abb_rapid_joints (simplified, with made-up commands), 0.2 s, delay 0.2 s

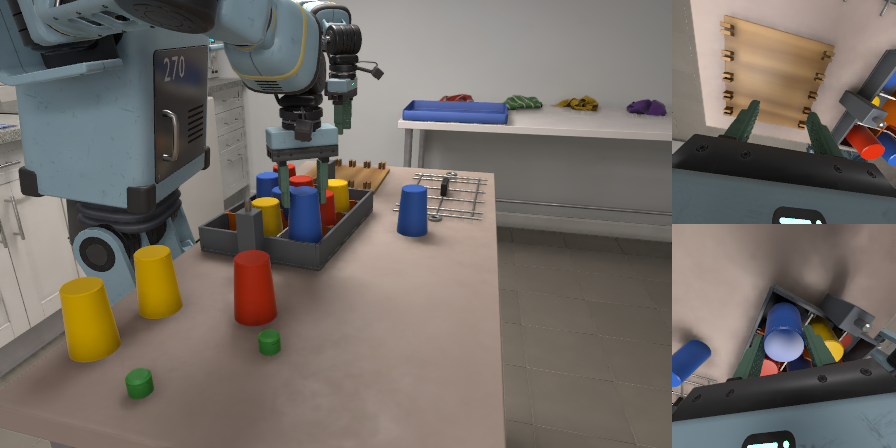R joints 107 41 -117 123 -96 68 -34, 344 -175 114, 0 0 -100, -91 -42 0, 53. L joints 113 59 -117 121 -91 73 -131, 370 285 148, 0 0 -100, -17 -98 0, 66. Torso joints 516. Base. Camera 483 -963 386, -10 92 -37, 99 10 -1
T_ROB_R: MoveAbsJ [107.0,41.5,-117.4,123.3,-95.9,68.4,-33.8], v10, fine, tool0;
T_ROB_R: g_MoveTo 52.8;
T_ROB_L: MoveAbsJ [112.6,59.3,-117.5,120.5,-90.6,73.5,-130.6], v10, fine, tool0;
T_ROB_L: g_MoveTo 65.6;
Set_torso [516.1];
Set_base [0.0,0.0,0.0];

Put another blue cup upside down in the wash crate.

T_ROB_R: MoveAbsJ [103.4,40.5,-119.1,121.4,-99.9,66.0,-33.2], v80, fine, tool0;
T_ROB_R: g_MoveTo 49.3;
T_ROB_L: MoveAbsJ [107.9,41.1,-114.8,105.9,-86.9,70.5,-127.6], v400, fine, tool0;
T_ROB_L: g_MoveTo 66.9;
Set_torso [517.1];
Set_base [-0.1,0.0,0.0];
